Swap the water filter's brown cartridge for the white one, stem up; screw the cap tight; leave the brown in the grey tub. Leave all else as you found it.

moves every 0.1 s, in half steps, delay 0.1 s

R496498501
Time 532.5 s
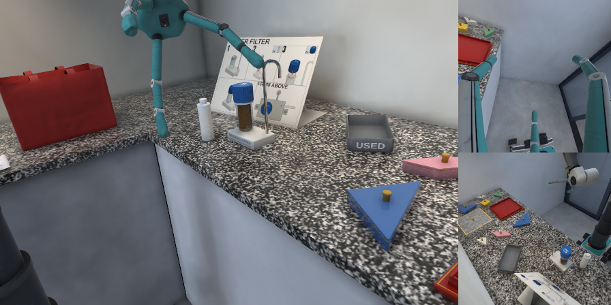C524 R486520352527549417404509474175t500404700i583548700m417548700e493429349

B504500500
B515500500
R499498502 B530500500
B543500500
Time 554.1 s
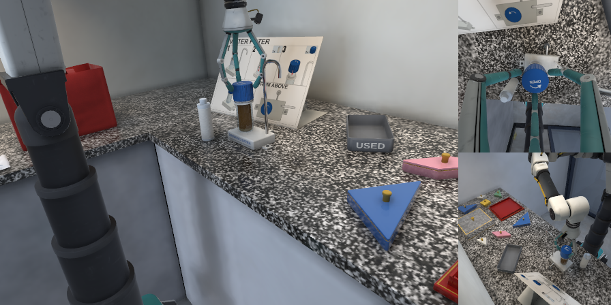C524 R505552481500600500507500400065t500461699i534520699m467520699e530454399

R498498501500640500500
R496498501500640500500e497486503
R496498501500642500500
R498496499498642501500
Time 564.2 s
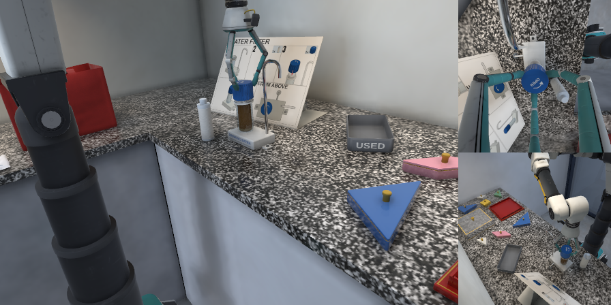C524 R506552481500600500401500488051t500468698i528517699m472515699e529450400

R496496499500362500500
R496496501500360500500
R496496501500360500500e502512499
R494496500499360498500i462474483m540480484
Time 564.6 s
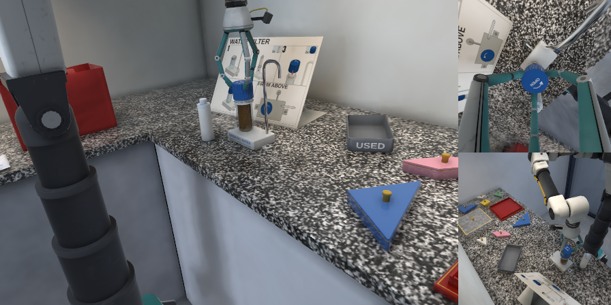C524 R506552481499600500438499422051t500468698i528517699m472515699e530452399

R494496500502362499500
R494496500502362499500
R496496499500360500500
R496496501500360500500
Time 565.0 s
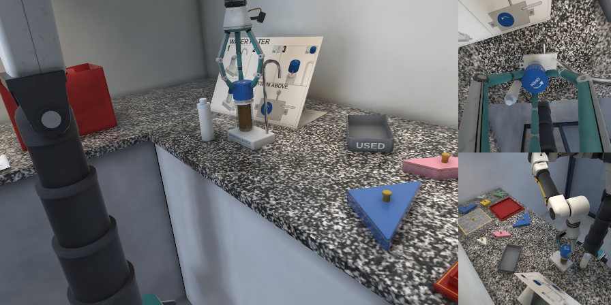C524 R505552481500600500502500400051t500468698i529517699m473516699e530454399

R496496501500360500500e501506498
R496496501500362500500
R496496499502362499500
R496496499500360500500
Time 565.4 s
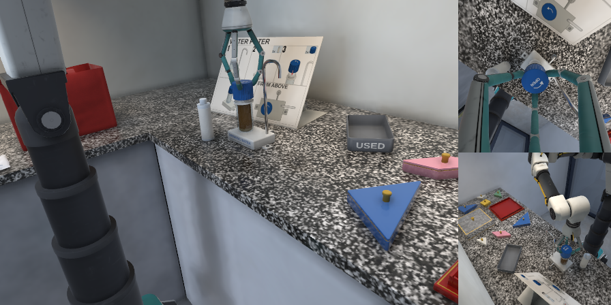C524 R505552480500600499579500438051t500468698i528517699m473516699e530455399

R496494499500360500500
R496494501500360500500
R496494501500360500500
R496492501501360502500e501506498
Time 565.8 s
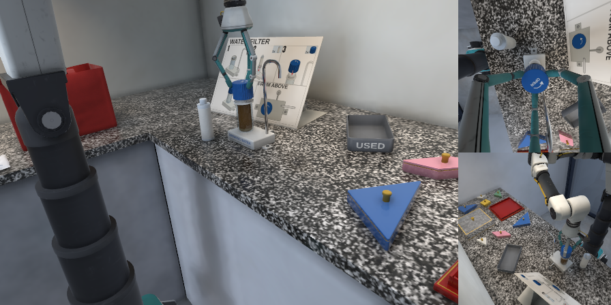C524 R506551480500600500599500513051t500469698i528517699m473516699e531457398

R496492501500362500500
R494492502500364500500
R494492500500382500500
R494490500498404501500
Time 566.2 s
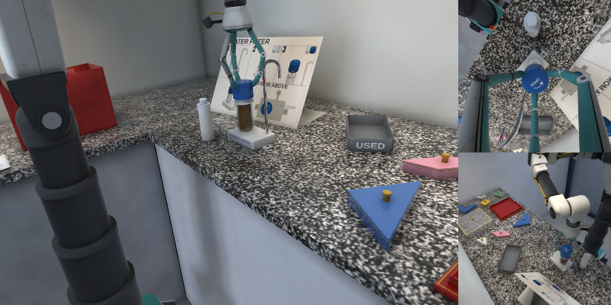C524 R506551480500600500562500579051t500468698i528517699m473516699e531458398

R496494499498440501500
hold
R498498501500488500500
R498498501
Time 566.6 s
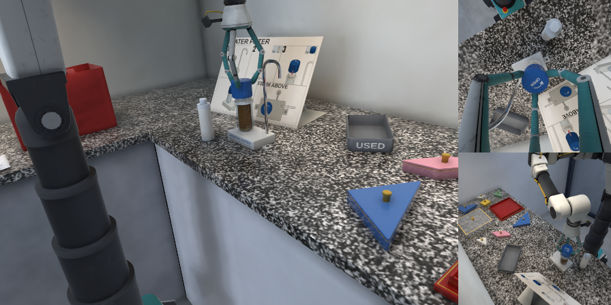C524 R505550480500600500532500595051t500468698i529517699m473517699e531459398

hold
hold
R498470501
R496444495
R493430471
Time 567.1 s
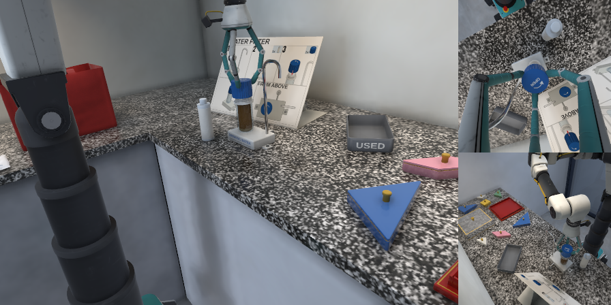C524 R505550480500600500531500595051t500468698i529517699m473517699e531458398

R487440439
R486476408500502500500e521480418
R484516386e524498401
R481552378e521514399
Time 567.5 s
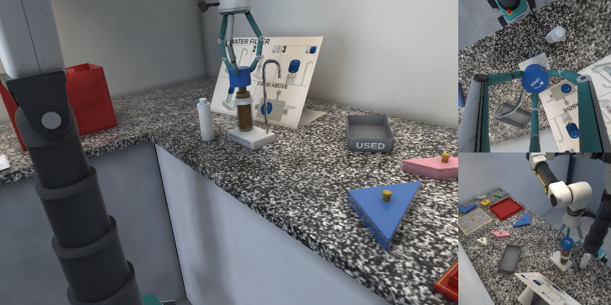C524 R504541473500600500531500595051t500468698i529517699m473517699e533453390

R481570378498502501500t500530491m538478485
R482584386
R482592395
R483606411
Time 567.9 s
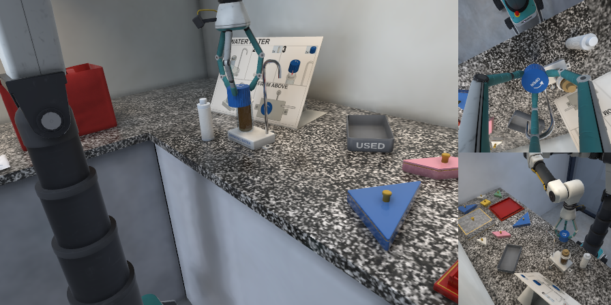C524 R502551453500600500532500595051t500468698i529516699m473516699e536456374

R486618427
R490624453
R492622473e499558496
R495598489
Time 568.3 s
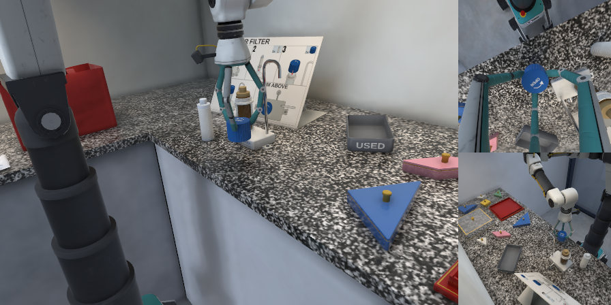C524 R501567440500600500532500595051t500468698i529516699m473516699e537466366

R497570497
R496538499
hold
hold
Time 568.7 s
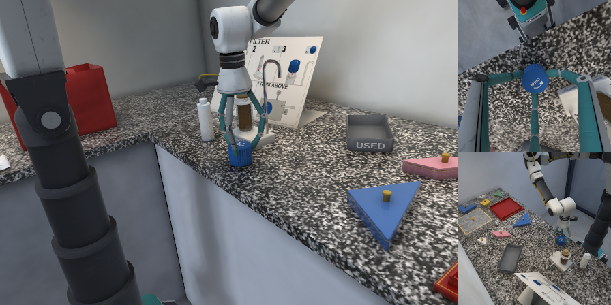C524 R500583438500600499532501595051t500468698i529516699m473516699e537472368

hold
Ri460474482
hold
Rt500515497i479486494m520489495
Rt500501500i500500501m500500501
Rt500499500i501500500m499500500
Rt500499500i501501500m499500500
Rt500498499i501500499m499501499
Rt500498500i502501500m498501500
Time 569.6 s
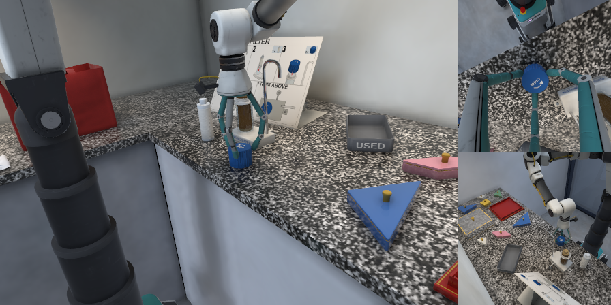C524 R500584438500600500532500595056t500466699i531518700m471517699e537473368

Rt500496500i503501500m497502500
Rt500498500
Rt500498501i502501500m497501500
hold
R498492499t500499501
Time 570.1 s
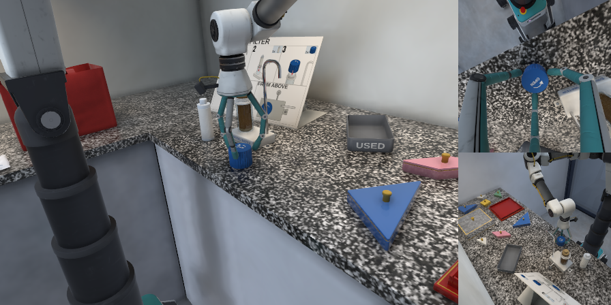C524 R500584438500600500532500595064t500462699i534519700m467519699e537473368

R498482499t500499500
R498468501
R498456501
R496458501
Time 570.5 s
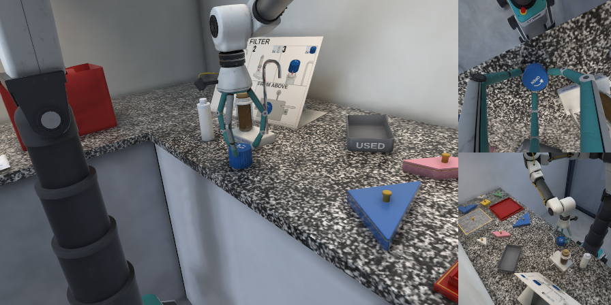C524 R500581438500600500532500595065t500461699i534519700m467519699e537472367

R496470501
Rm499500500
hold
hold
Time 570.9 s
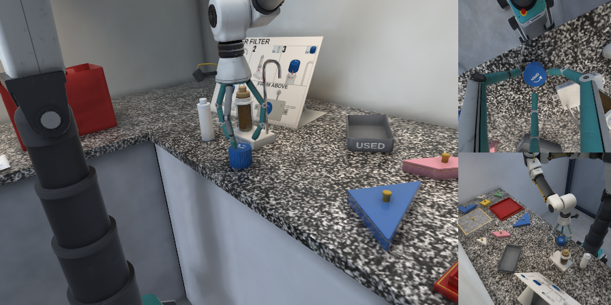C524 R500577438500600500532500595065t500461699i534519700m466519699e537469366

hold
R497472503t500505500i495497500m505498500
R494444508t500511500i490495500m510495500
R485414527500502500500t500512500i489494500m510494500
R480398550t500512500i490494500m510494500
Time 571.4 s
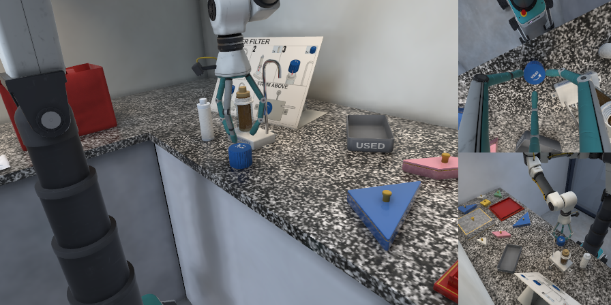C524 R500572439500600500532500595050t500469699i527516700m473516699e537467366

R475400577500504500500t500507499i490494498m509495498
R479406596500508500500t500501500i499499500m501500500e491456580
R488418610500512500500t500502500i496498499m503498500
R499428618500514500500t500513497i485492495m515491496
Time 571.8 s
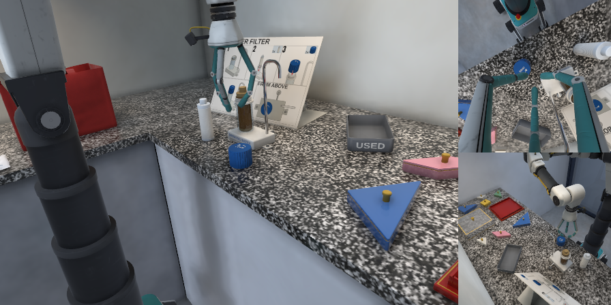C524 R497556451500600500535500594033t500476699i519511699m480512699e537460374

R514438621500514500500t500501501i500500501m500500501
R529454621500514500500t500497501i505503502m496502501
R542486609502510499500
R544518587502506499500
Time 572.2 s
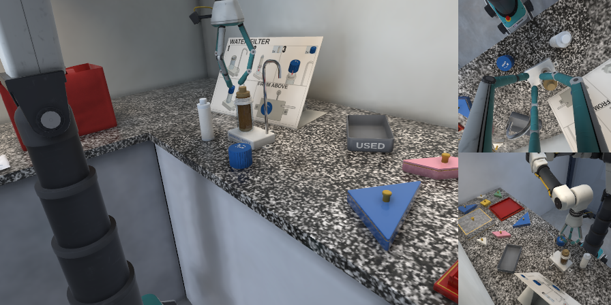C524 R500547471500600499543501590029t500479699i518510699m482510699e533456390

R532540555
R517544528
R505532509
R499516502
